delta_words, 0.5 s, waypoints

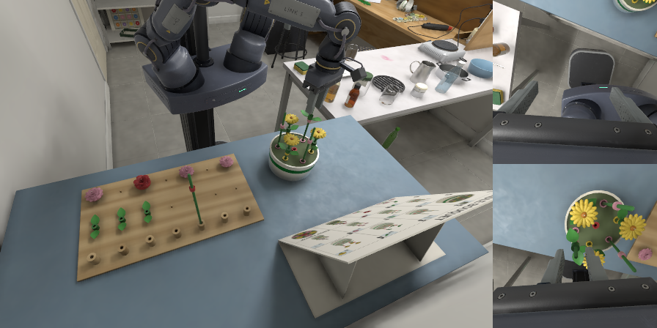R 222 415 578, 0 100 0, -75 0 -66, 32. L 193 281 840, 0 100 0, -81 0 -59, 110. Camera 632, 4 76 64, 100 -6 0

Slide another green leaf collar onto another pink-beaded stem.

R left 36 up 65 near 20 cw 4 open 3 L right 0 tipaway 0
